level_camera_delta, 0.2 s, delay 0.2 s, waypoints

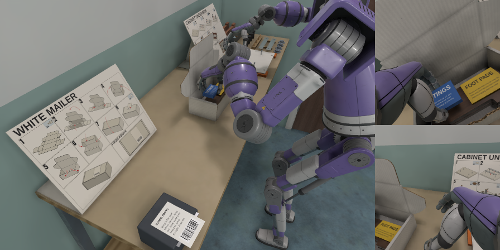R 231 484 1193, -25 82 -51, -90 0 44, 73, tips 15 3 124, 21 91 125, 4 91 125, -13 91 122. L 99 554 919, 3 100 6, 88 0 -47, 45, tips 14 -14 124, 21 -74 125, 4 -74 125, -12 -74 122. Base. Camera 1455, 0 63 77, 100 1 0

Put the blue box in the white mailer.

R500500499500500501499t500501500i500500500r500500500 L500542499500500500485t500482497i499511498m500506499r500503499 B500500500
